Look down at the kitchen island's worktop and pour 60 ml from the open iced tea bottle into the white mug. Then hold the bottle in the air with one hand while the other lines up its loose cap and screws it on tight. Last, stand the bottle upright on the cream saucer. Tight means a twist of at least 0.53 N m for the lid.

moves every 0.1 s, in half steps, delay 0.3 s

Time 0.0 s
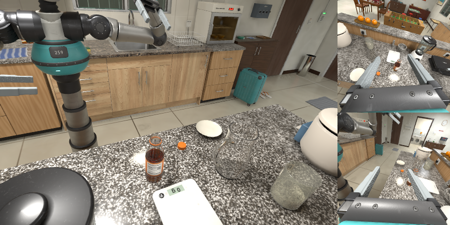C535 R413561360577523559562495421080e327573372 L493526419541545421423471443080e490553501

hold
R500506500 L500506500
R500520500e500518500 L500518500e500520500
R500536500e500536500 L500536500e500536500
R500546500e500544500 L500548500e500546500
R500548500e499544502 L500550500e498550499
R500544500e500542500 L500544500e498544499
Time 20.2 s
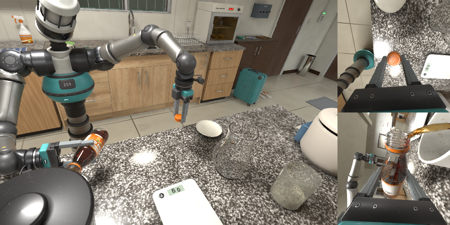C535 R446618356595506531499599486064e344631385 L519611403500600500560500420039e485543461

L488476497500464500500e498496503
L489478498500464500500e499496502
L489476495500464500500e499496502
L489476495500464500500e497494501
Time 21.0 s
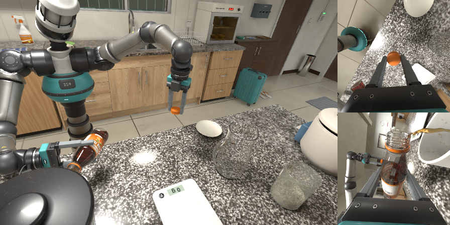C535 R446618356595506531499599486064e344630385 L515601401500600500593500463039e483540461

R500510500490500501500 L489476495500464500500e493492496
R500520500477500502500 L489476495500464500500e498498496
R499524497470500502500 L488476497500464500500
R499522497467500502500 L486478496500464500500
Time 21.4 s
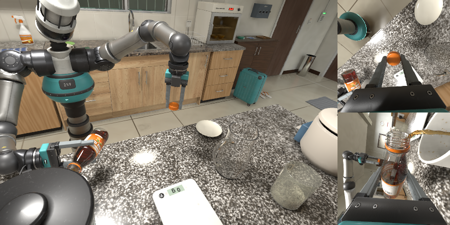C535 R446618356595506531499599485064e344631385 L512596400500600500600500490039e482539461

R501510503467500502500 L484478494499464502500e493492496
R504494508467500502500 L486478496499464502500e499498497
R518486519467500502500 L486480496500464500500e498496496
R535484530467498502500 L486482496502464501500
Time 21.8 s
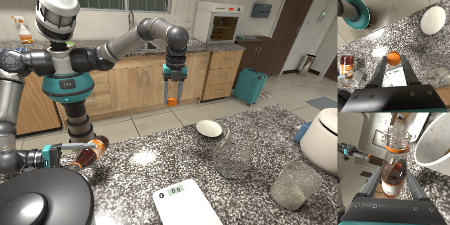C535 R446623356595514529497593465064e343631385 L509591399500600500598500518039e480537460

R548488537468494501500 L487484494500464500500
R554490538468492498500 L489488495500464500500
R554492541468492498500 L488490497500464500500e499500497
R554490541468492498500 L486490496500464500500
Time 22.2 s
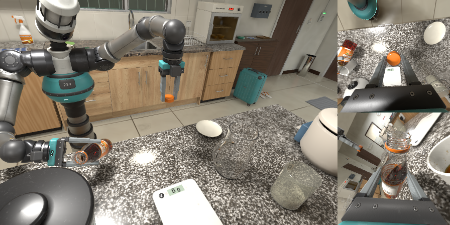C535 R450621360594523524495581442064e343629384 L506586398500600500590500544039e479536459

R554492541468490498500 L487492494499464502500
R554492541468492498500 L487494494499464502500e499498497
R553492540468492498500 L486496493500464500500e503504499
R554490541468492498500 L484502494500464500500
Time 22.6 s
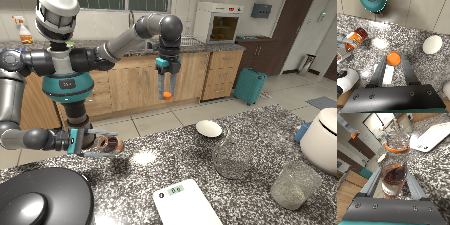C535 R463620368593528524500564423064e351627383 L504584397500600500574500567039e478535459

R556492539467492499500 L484504494500464500500
R556492539468492498500 L486502493500464500500e498500499
R553492540468492498500 L486504493499464502500e504506498
R553492540468492498500 L487506494499464502500e503504499
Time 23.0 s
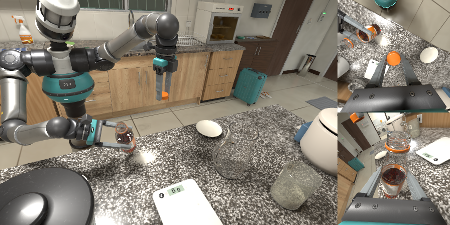C535 R475618377592533522507542409064e360624383 L501583396500600500553500585039e478535458

R549492538469492499500 L486504496500464500500e498498499
R544492534474492499500 L481504492500466500500e499500497
R532494524479494498500 L474508488500478500500e502504497
R522496514487498498500 L467512485500490500500e502504494
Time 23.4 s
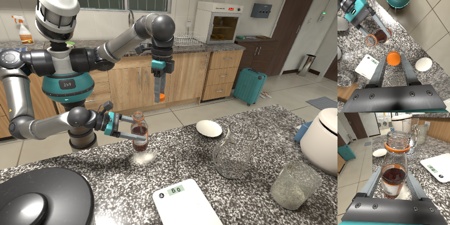C535 R487617386591537519513517402064e371620384 L498584394500600500528500596039e478535458

R510496507 L470510487
L481506492
L491504496499500502500
L497502498
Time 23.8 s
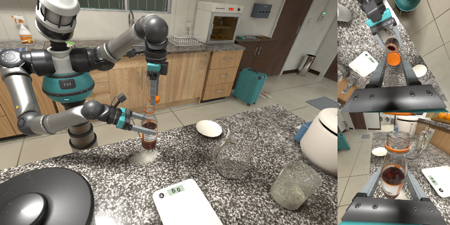C535 R495616391591539516517501402064e378616386 L492586392500600500511500599039e478535457

hold
hold
hold
R499498502497500501500 L501502506500486500500
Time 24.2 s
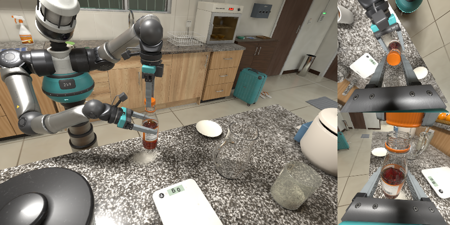C535 R495616391591539516517501401064e378616386 L490587390500600500510500599039e478535456

L500504507500474500500
R500498500 L501508506500468500500e504504505
L499510502500468500500e509510501
L500508500500468500500e506506502
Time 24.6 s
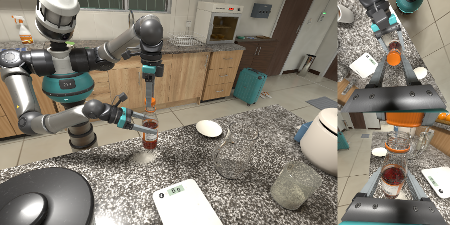C535 R495616391590540516517500401064e378616386 L490587391500600500506500600039e478535457

L502504501500468500500
L501500503500468500500
L499500502500468500500
L497500501500468500500
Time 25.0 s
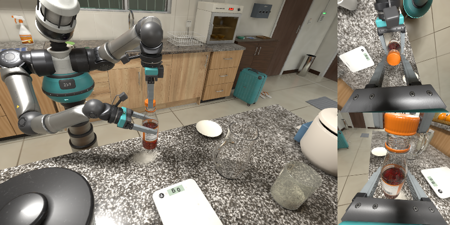C535 R495616391590540516517500401064e378616386 L490589391500600500482500598039e479536458

L497500498500468500500e501504498
L497500498500470500500
L499500497500470500500e504506498
L502500497500468500500
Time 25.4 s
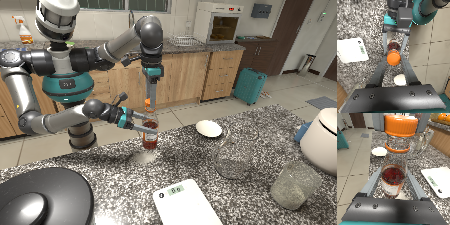C535 R495616391590540516517500401064e378616386 L490589392500600500458500591039e478535458

L503502499500468500500
L502504501500468500500
L501504503500470500500
L499502502500482500500
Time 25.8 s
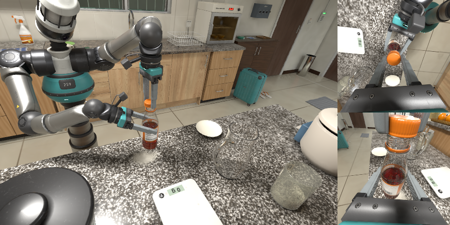C535 R495616391590540516517500401064e378616386 L490589391500600500438500578039e479536457

hold
hold
hold
L500504500
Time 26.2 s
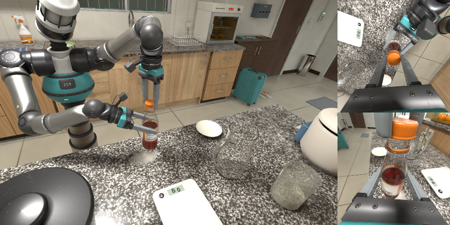C535 R495616391590540516517500401064e378616386 L490590391500600500423500564039e478535457

L500506500
hold
hold
hold
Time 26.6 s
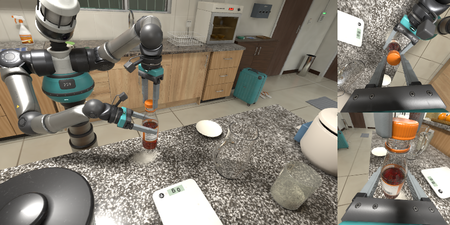C535 R495616391590540516517500401064e378616386 L490590391500600500423500564039e478535457

L502498501500514500500
L503496502500526500500
L502498501500532500500
L500502500500532500500
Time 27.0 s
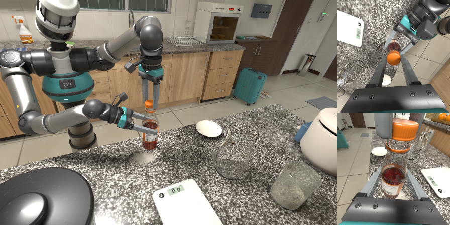C535 R495616391590540515517500401064e378616386 L490590391500600500424500564039e478535457

L502502501500532500500
L502500501500532500500
L500500500500532500500
L499500502500526500500
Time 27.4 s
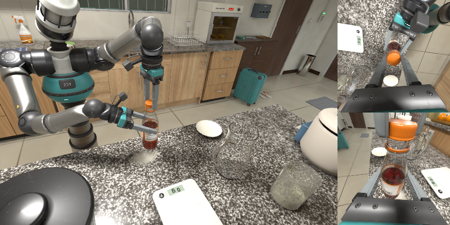C535 R495616391590540516517500401064e378616386 L490590391500600501440500580039e479536457

L497500501500504500500
L497500501500480500500
L497500498500470500500
L499500497500468500500
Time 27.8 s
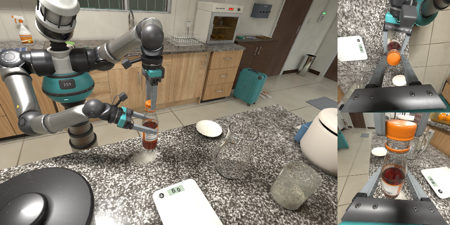C535 R495616391590540516517500401064e378616386 L490590392500600500459500591039e480537458

L502500497498468499500
L503502499497468501500
L500504500499468502500
L499504502500470500500
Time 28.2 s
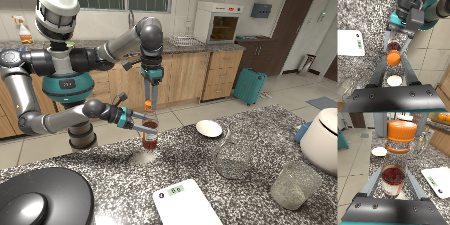C535 R495616391590540516517500401064e378616386 L490590391500600501443499582039e479536457

L499504502500482500500
L499502502500494500500
hold
hold
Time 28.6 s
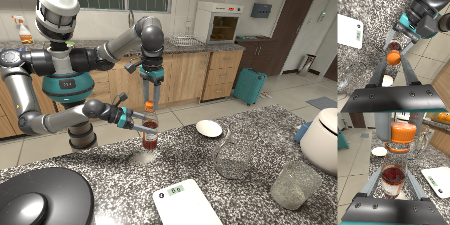C535 R495616391590540516517500401064e378616386 L490591391500600500425500566039e479536458

L500502500
L500506500500508500500
L500508500500542500500
L500504500498578499500
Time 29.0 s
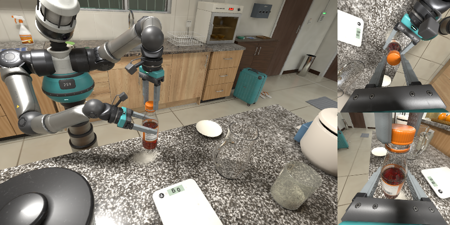C535 R495616391590540516517500401064e378616386 L490591391500600500423500564039e479536458

L500502500499596497500
L500502500499600497500
L501502498498600499500e514520500
R499498502502498501500 L503502499500600500500
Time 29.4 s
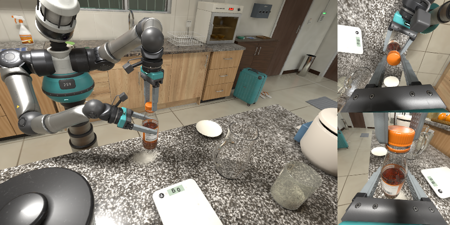C535 R495616391590540515517499401064e378616386 L490592392499600500446500584039e480537458

L503502499498600499500
L500502500498600499500
R497496501 L500502500498600499500
L501502498498600499500
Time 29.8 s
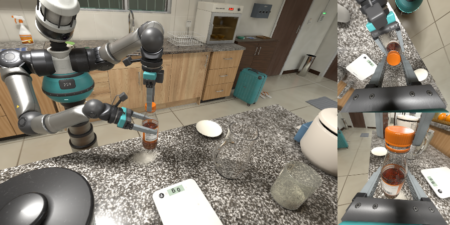C535 R495616391590540516517499402064e378616386 L490592392499600501518499598039e482540457

L501502498498600499500
L501502498498600499500
L501502498498600499500e511518502
L501502498497600501500
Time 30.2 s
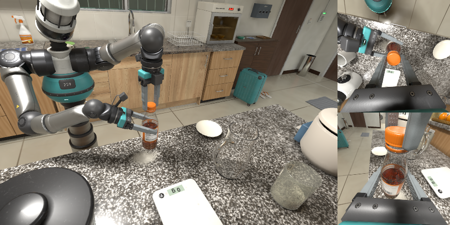C535 R495616391590540516518499402064e378616386 L490592392500600501581499559039e483542457

L500504500497598501500
L500502500498598499500e499498504
L500502500500600500500
L499502497500600500500
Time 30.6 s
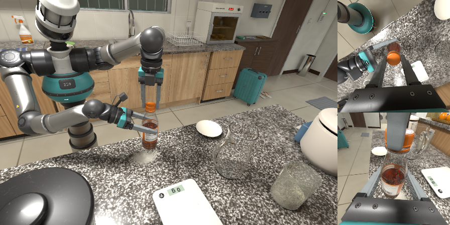C535 R495616391590540516518500402064e378615386 L490593391500600501599500488039e485545457

R500496500501500498500 L501502498498600499500e501500503
L500502500498600499500
L500502500500600500500
L500504500500600500500e502500501
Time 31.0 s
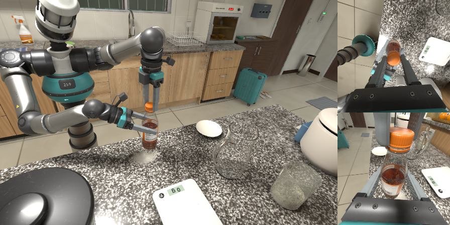C535 R495616391590540516518500402064e378616386 L490593391500600501565500424039e485546457

L500504500500600500500
L499502502498600499500
L500504500500600500500
R499498502 L500504500500596500500e497496501
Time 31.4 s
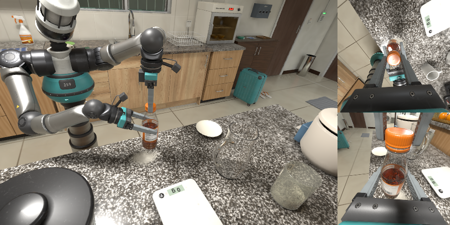C535 R495616391590540516518500402064e378616386 L490593391500600500495500400039e485545457

L499502502500564500504
hold
hold
hold
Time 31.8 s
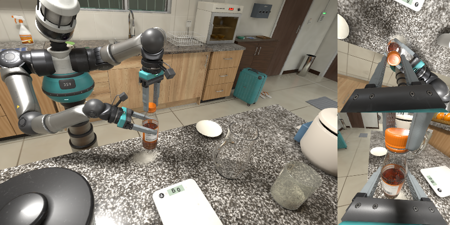C535 R495616391591540513515500401064e378616386 L491593391500600500432500427040e485546457

hold
hold
L499502502500506500517
hold
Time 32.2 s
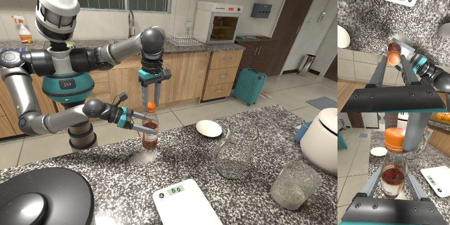C535 R495616391591540514515500401064e378616386 L490593391500600500425500434039e485545457

hold
hold
L501500498496504495500
L501500498486510488500
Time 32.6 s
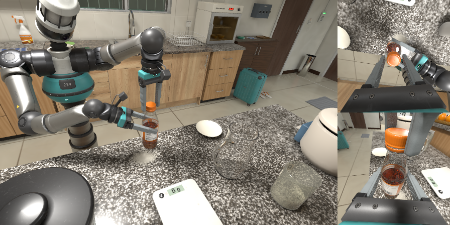C535 R495616392590539516518500402064e378616386 L490593392500600500424500435055e485545458

L501500498478516486500
L504498498478518486500
L503498495478518486500
L501500496477518484500
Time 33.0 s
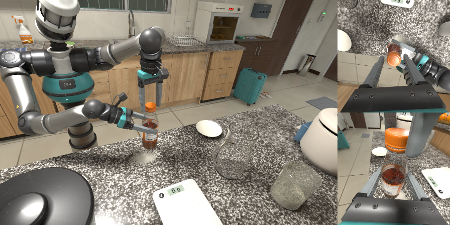C535 R495616391590540516518500402064e378616386 L490593391504600496421500438056e486546460

L501500498476518486500
L501500498474518488500
L502500497474516488500
L499500497476516489500
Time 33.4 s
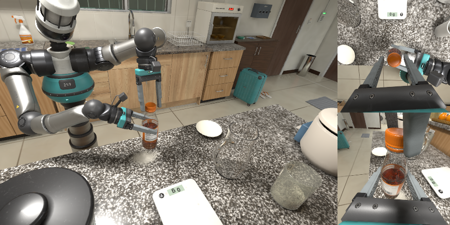C535 R495616391590540516518500402064e378616386 L491593390513596477413500450056e488548470

L499500497475518491500
L499502497475518491500
L499502497475518491500
L498500496474518492500
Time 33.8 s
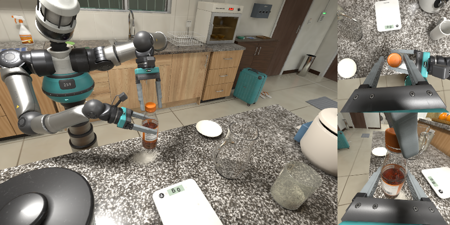C535 R495616391590540516518500402064e378616386 L491593390518589457408500462056e491555480

L497500498473516494500
L498500499476514496500
L498500499483512496500
hold
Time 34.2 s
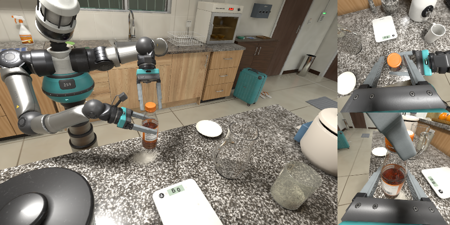C535 R495616391590540516518500402064e378616386 L491594389516577439403500475056e492565490

hold
hold
L500500500500500500493
hold
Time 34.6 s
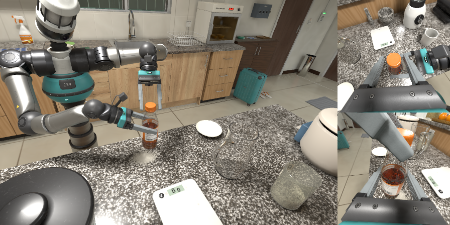C535 R495616391590540516518500402064e378616386 L491594389513568428402500483056e492572496

L500500500500500500493
L499500502500500500493
L499500502500500500493
L500500500500500500493
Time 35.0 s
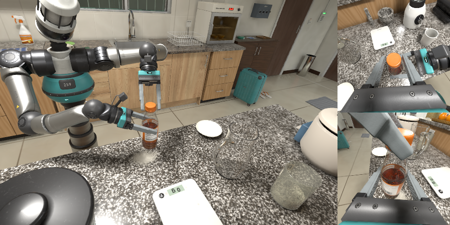C535 R495616391590540516518500402064e378616386 L491594389513568428401500483049e492572496

hold
hold
L500500500500500500493
L500500500500500500504
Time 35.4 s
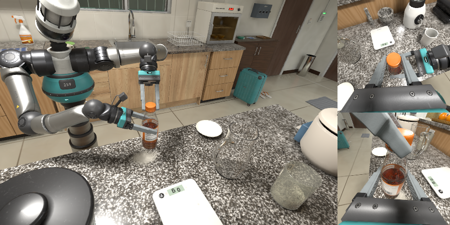C535 R495616391590540516518500402064e378616386 L491594389513568428401500483040e492572496

hold
hold
hold
hold
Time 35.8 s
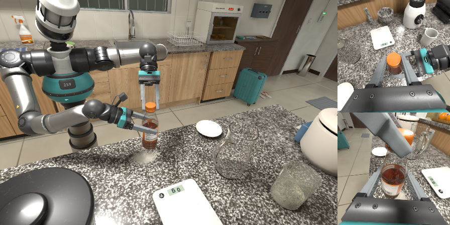C535 R495616391590540516518500402064e378616386 L491594389513568428401500483040e492572496

R500500500500500500516
hold
hold
hold
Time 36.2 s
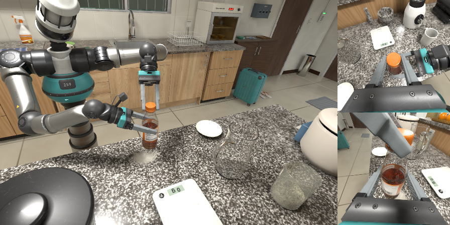C535 R495616391590540516518500402064e378616386 L491594389513568428401500483040e492572496

R489498498
R470490494
R449478490e462512485
R428468488
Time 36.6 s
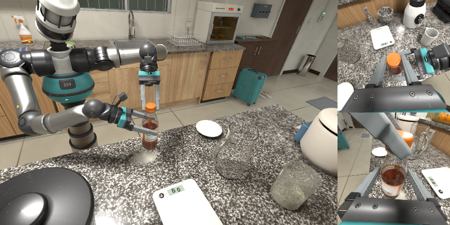C535 R495616391590540516518500402080e378616386 L491594389513569428401500483040e492572496

R419460492 L510496507500496500500
R420454497 L528492516500488500500
R432454505 L549490528498480499500
R451460508 L568488538498472499500
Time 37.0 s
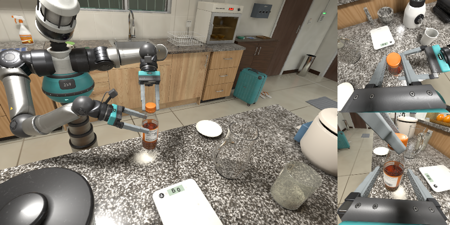C535 R485611390590540516517500402080e370618382 L491594389513568428401500483040e492572496

R471472507 L582486547500466500500
R488488504 L589486550500464500500
L589492550500464500500
L588494549500462500500
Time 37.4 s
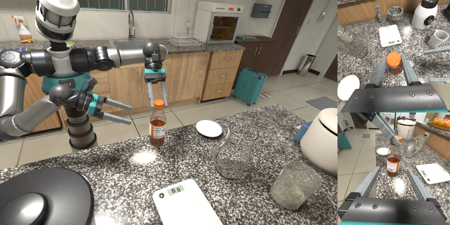C535 R470602390590540516517500401080e361617378 L501593394523568430405500469040e491575499

L584494547500462500500
L583496548498462499500
L583498548498462499500
L583498548500464500500
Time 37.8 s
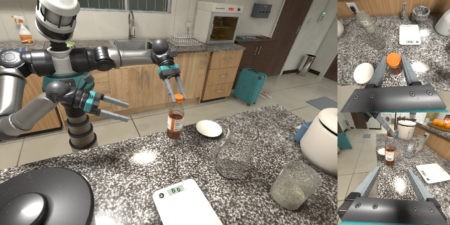C535 R469600390590540516517501402080e360616377 L520591405540569439417500444040e490579502

L583496548500464500500
L582496550500462500500
L580498549501462498500
L580498549501464498500
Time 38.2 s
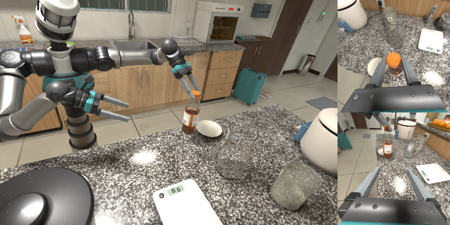C535 R469600390590540516517501402080e360616377 L539591416556568453436500423040e490580502

L572510543498468499500
L556530535498476499500
L534542520500486500500
L515540510
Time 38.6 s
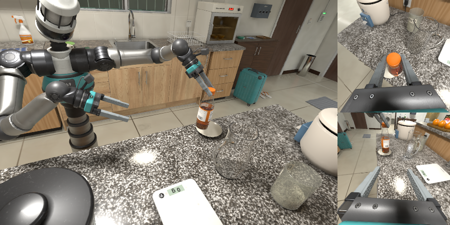C535 R469600390590540516517501402080e360616377 L557591427567569471460500408040e491576500

L502530501
L498518499
L498506499
hold
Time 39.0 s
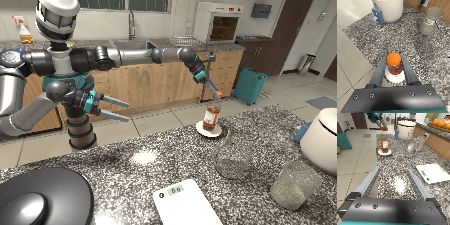C535 R469600390590540516517501402080e360616377 L566599432570568479471500404040e491577500

hold
L500504500500500500526
hold
hold
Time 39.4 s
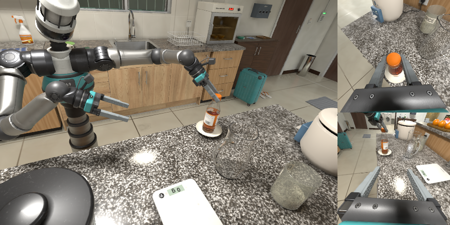C535 R469600390590540516517501402080e360616377 L566601432570568479471500404040e491578500

hold
hold
hold
L497496501
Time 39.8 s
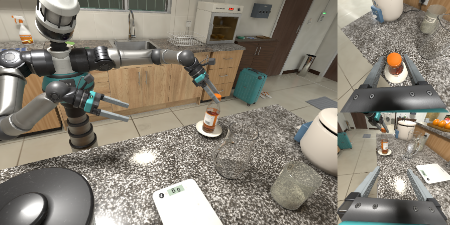C535 R469600390590540516517501402080e360616377 L566601432570568479471500404060e491578500

L487486506
L472472510
L454456515
L444442516
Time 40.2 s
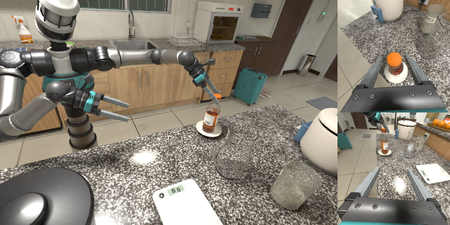C535 R469600390590540516517501402080e360616377 L565601432570568479471500404066e491578500

L446432517
L451430516
L461442512
L473456508
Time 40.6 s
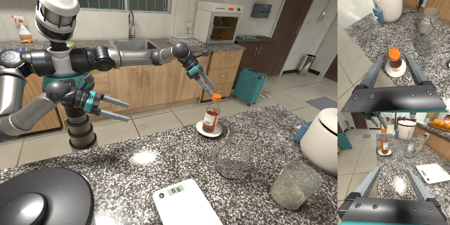C535 R469600390590540516517501402080e360616377 L556592434570568479471500404066e490581502

L488476504
hold
L500500500
hold
